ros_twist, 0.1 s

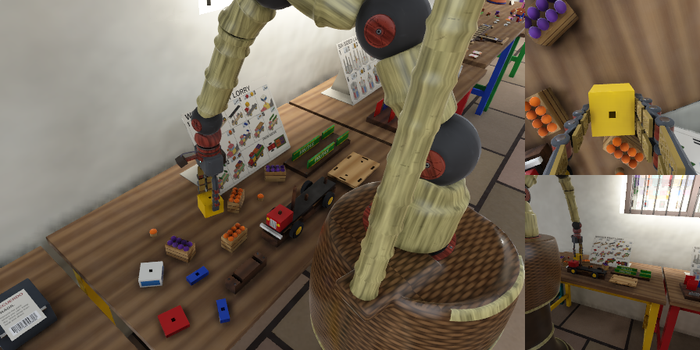R 559 191 87, 1 0 -100, 100 -7 1, 57. Base. Camera -237 570 871, 64 -46 -62, -55 -83 4

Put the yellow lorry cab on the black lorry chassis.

twist: {linear: {x: -0.128, y: -0.178, z: 0.164}, angular: {x: 0.01, y: -0.03, z: 0.34}}
gripper: {position: 0.049}
cmd_vel: {linear: {x: 0.000, y: 0.000}, angular: {z: 0.00}}
